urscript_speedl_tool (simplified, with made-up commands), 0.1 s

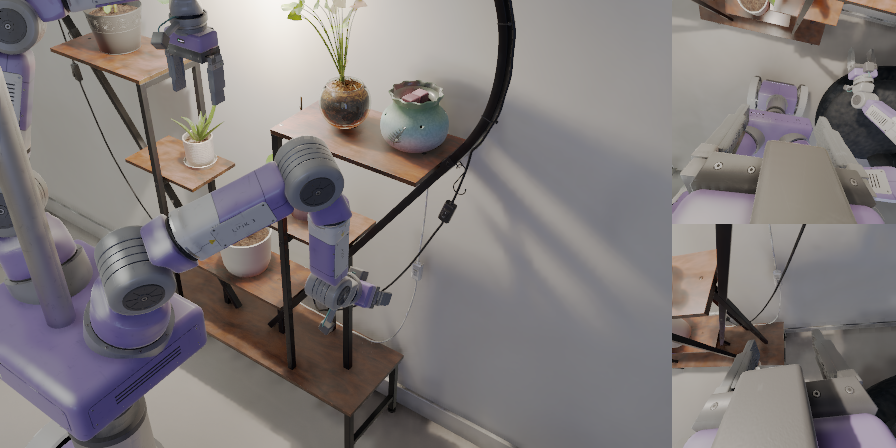R 61 1050 1189, 38 65 66, 87 0 -50, 76. L -272 605 1273, 0 100 0, 80 0 -60, 94. Camera 1766, -1 59 81, 100 1 0

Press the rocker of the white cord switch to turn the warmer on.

right: speedl(in_tool([-0.071, 0.000, 0.059, 0.00, 0.00, 0.00]), a=5)
right: rq_move(48)
left: speedl(in_tool([0.001, 0.001, 0.092, 0.00, 0.00, 0.00]), a=5)
left: rq_move(0)
